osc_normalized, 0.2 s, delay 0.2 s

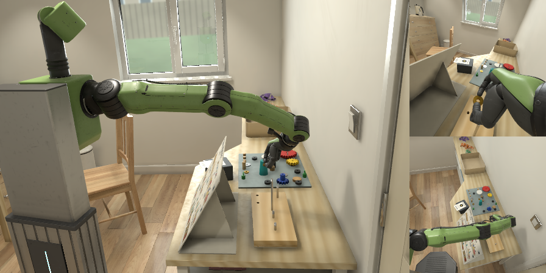R 299 -622 204, -11 39 -91, 96 27 0, 9, tips 17 30 107, 19 62 109, 6 45 63, -10 43 56. Base. Camera -882 -789 737, 90 30 -32, 30 -95 -6

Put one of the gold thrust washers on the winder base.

[0.004, 0.001, 0.000, 0.000, 0.000, 0.000, 1.00, 0.000, 0.000, 0.000, 0.000, 0.000, 0.000, 0.000, 0.000, 0.000, 0.000, 0.000, 0.000, 0.027, 0.000, -0.013]
